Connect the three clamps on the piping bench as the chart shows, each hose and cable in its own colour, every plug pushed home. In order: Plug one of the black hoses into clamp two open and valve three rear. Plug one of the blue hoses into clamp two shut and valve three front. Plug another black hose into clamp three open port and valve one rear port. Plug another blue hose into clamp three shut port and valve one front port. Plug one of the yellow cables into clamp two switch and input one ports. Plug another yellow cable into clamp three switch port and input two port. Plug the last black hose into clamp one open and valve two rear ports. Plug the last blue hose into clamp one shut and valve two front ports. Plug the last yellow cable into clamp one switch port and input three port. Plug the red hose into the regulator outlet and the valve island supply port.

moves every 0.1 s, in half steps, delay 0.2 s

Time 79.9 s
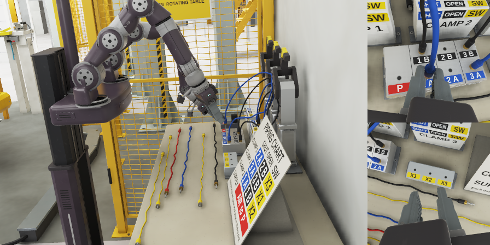C519 R520621611541590516535501406025e459510602 L532651685568568473464500407013e477544700

R487500500
R496502500499500502500
hold
R496500500 L497498501
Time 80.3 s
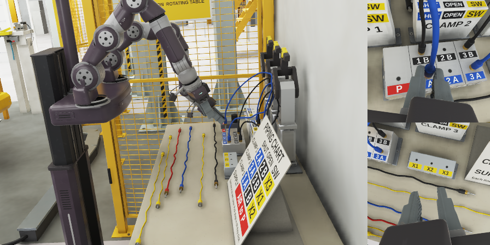C519 R513619610539591516535501406025e454507602 L532651685569567473464500407013e477545700

hold
hold
hold
R496500500
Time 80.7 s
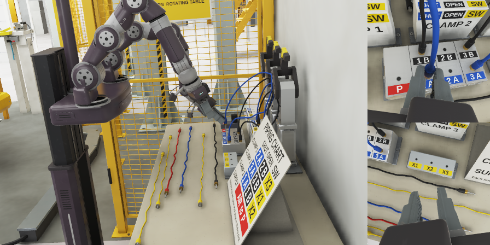C519 R513619610539591515535501406025e455507602 L532651685569567473464500407013e477545700

hold
hold
L498500499
L509504495503500499500
L517508492503500497500
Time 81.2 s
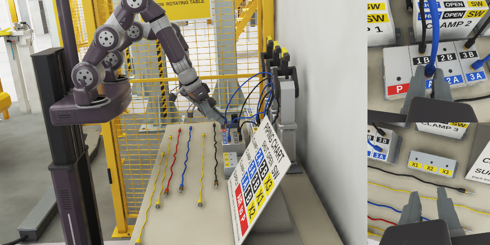C519 R513619611539591515535501406025e455507602 L532651685569567473464500407013e477545700

L511508494503500497500
hold
L496502500
L496506500
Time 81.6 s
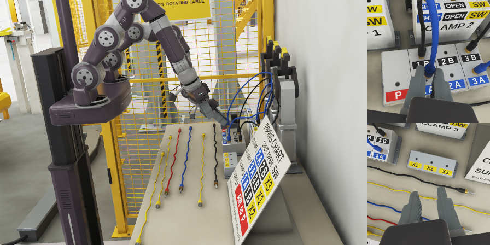C519 R513619611539591515535501406025e455507602 L535653684570566474463503407013e478547699

L498510499
L500514500
L500518500
L497522501
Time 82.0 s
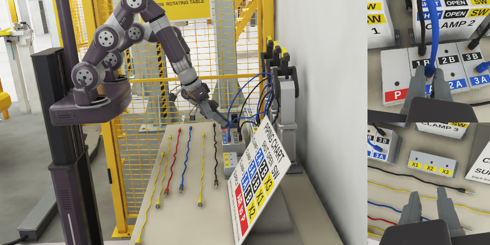C519 R512619611539591515535501406025e455507602 L535655684570566474463503407013e478549699

L497520501
L496524500
L496526500
L496528500
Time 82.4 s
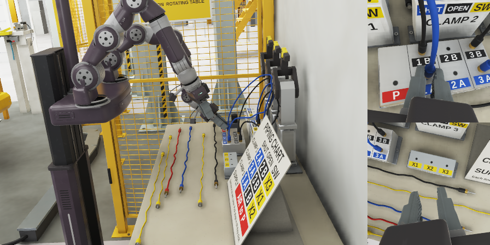C519 R512619610539591515535501406025e455507602 L535658684571566474463503407013e479554699

L497530501
L497524501
hold
hold
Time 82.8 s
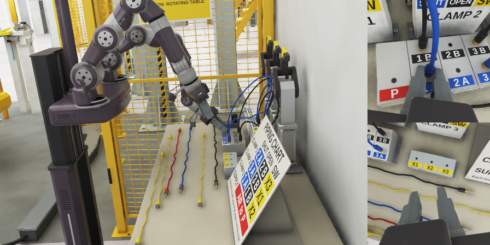C519 R512619610539591515535501406025e455507602 L535662684572565474463503407013e480557699

L497508501
L498502499
hold
L498500499
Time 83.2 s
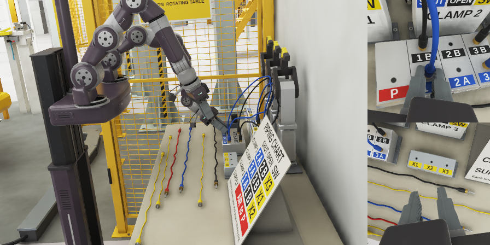C519 R512619610539591515535501406025e455507602 L535662684572564474463503407013e480558699

R497498501
hold
L498500499500500500514
R494502495497496501500 L498500499500500500511
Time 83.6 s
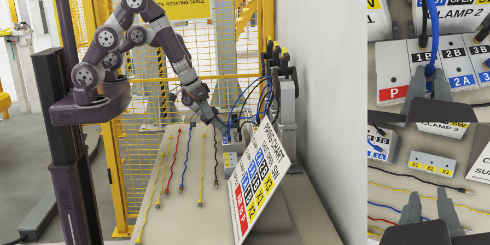C519 R512619611539591515535501406025e455507602 L535662684571566474464503407013e480557699

R487508490495494502500
R479516484491490505500 L496496500
R471522478489484506500 L492494503
R465528471485480504500 L487490505501500503500
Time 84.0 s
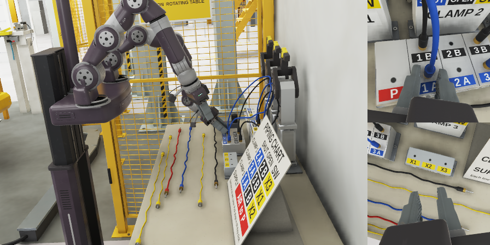C519 R511620609537592514538499407025e455507602 L535663683571566474464503407024e480557699

R460534467483478503500 L479486508502500505500
R458536463478478505500 L466476511506500511500
R456536462473478507500 L456468515507500519500
R454536461470478513500 L448468518512504523500
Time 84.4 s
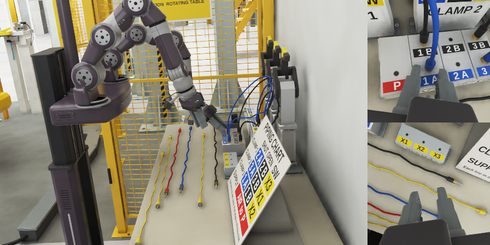C519 R505626603533594509550491414025e456509600 L532661685569568475463503407024e479554700

R454536461470478517500 L444472521515510525500
R457536460470478517500 L448484518514516522500
R459534459470478517500 L452496513515522520500
R457534459471478515500 L453504512515526520500
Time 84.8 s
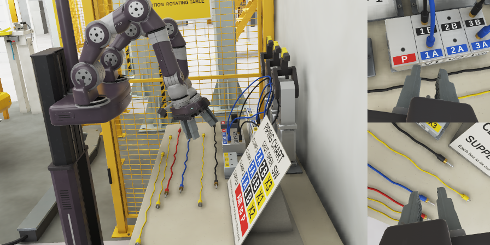C519 R496635595524597494565480427025e456514600 L521654688557579479460504409024e475541701

R458532461474476514500 L453508512513528519500
R458532461474476514500 L453508512513528519500
R458532461475478517500 L452508509512528521500
R458532461475478517500 L454508510512528523500
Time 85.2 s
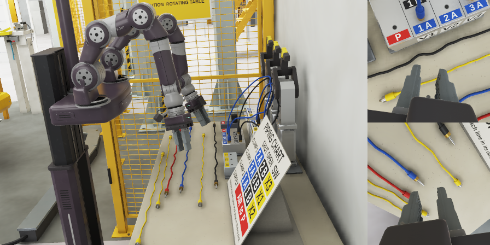C519 R486643585514596475581475447025e459521600 L510655692539590479440507420024e474536703

R460532462475476515500 L453510512510526522500
R462532463477476516500 L452510513512524521500
R458532461476478518500 L451508515516524518500
R460530462478480519500 L454508514521524516500
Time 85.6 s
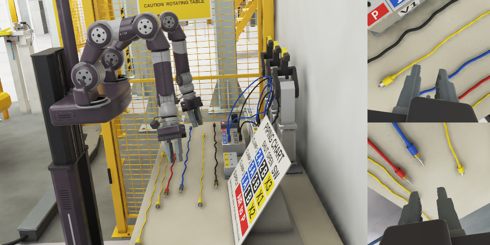C519 R478650577508592462591477464025e462529600 L502657694522596480426503432024e475534704

R460530462478480519500e501552498 L453508516524522515500e507500485
R460532462477478520500 L455508517529522513500
R462530463478480519500 L454510519532522512500
R467526467480482515500 L454510519532522512500
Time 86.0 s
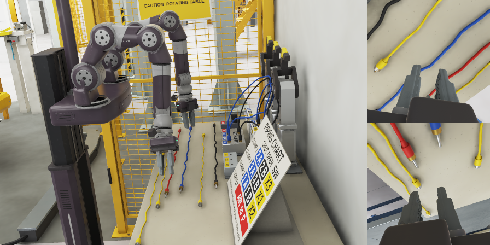C519 R469658568502585448598487483025e464540599 L492659697506600492415501447024e477533702

R473522472482482510500 L457510518532522512500
R482514481489486506500 L458508520533522510500
R489508491492492503500 L458508520535524509500e497524453
R493502497 L458508520539526507500
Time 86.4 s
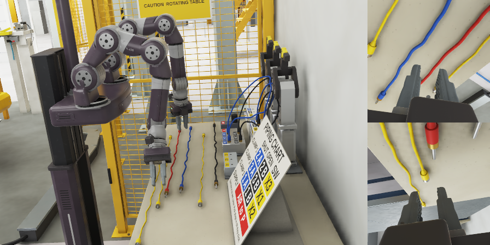C519 R461665560501576435600499499025e466551598 L481661702497598519406504465024e473536693

R498500499 L461506522541526506500
R500500500500500500500 L461504522540528505500
L462504520538528504500
L466504517532524506500
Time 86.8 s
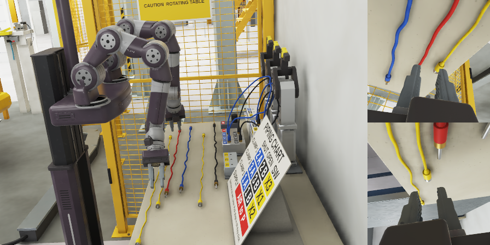C519 R461665559501574433600500502025e467554598 L473663707498588547401506485024e471542682

R497498501 L471504515524520509500
L477504512516514507500
L486502507509508504500
L492500503
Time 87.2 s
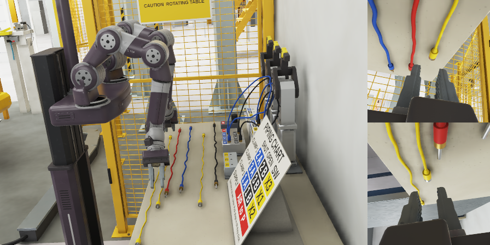C519 R461665559501574433600500502025e467554598 L466664710504576565400502504024e468551671

hold
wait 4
R500498500 L499500502
hold
R499498502
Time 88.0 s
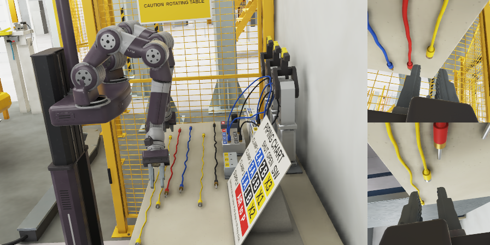C519 R461665559501574433600500502025e467554598 L465664710504574567400501506024e468553669

hold
hold
R497506492500502500496 L498506510500498500497
R496516485 L498518519
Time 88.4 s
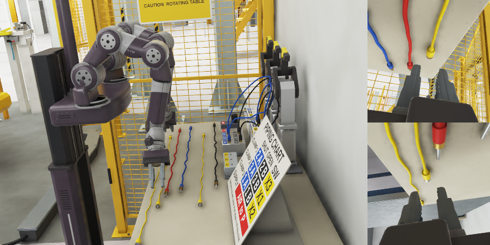C519 R461665559501574433600500502025e467554598 L465665710504574567400501506024e468553669

R497526477500504500500 L498530528499498502500
R497534472500506500500 L498536532499496502500
R497534477 L498536528
R498528486 L499530517
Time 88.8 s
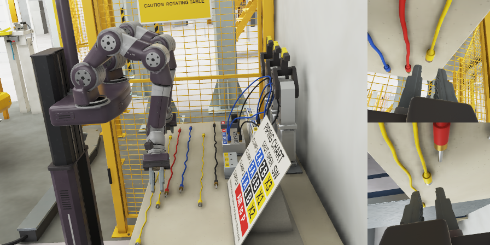C519 R461668557500574433600500500021e467557594 L465668713503574567400500505021e470557673

R496520494 L498522510
R496512498 L498514505
R498504499
L497500501
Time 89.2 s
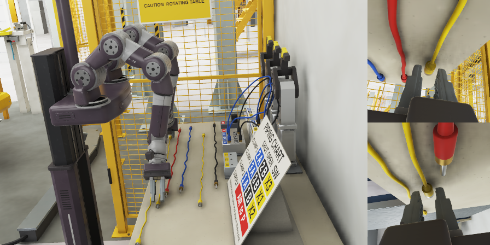C519 R461676552499574433600500498021e467564590 L466676719502574567400499503021e472564677

hold
hold
R497498501500500500479 L499500502500500500478
hold
hold
